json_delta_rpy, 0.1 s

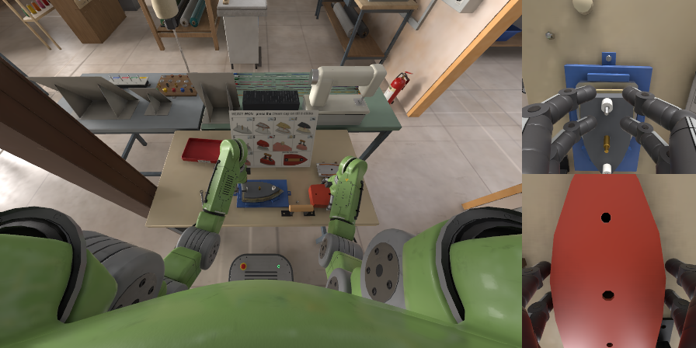R 432 -332 31, 0 0 -100, -100 -1 0, 116, tips 19 -66 147, 18 66 146, -18 66 146, -18 -66 146. L 454 90 106, 1 0 -100, 100 1 1, 26, tips 18 21 147, 18 -21 146, -18 -21 147, -18 20 147. Base. Head 0 60. Camera 99 -1 823, 50 0 -87, 0 -100 0

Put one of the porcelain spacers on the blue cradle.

{"right": {"position": {"x": -0.1, "y": -0.3, "z": 9.3}}, "left": {"position": {"x": -1.0, "y": -0.3, "z": -13.6}}}
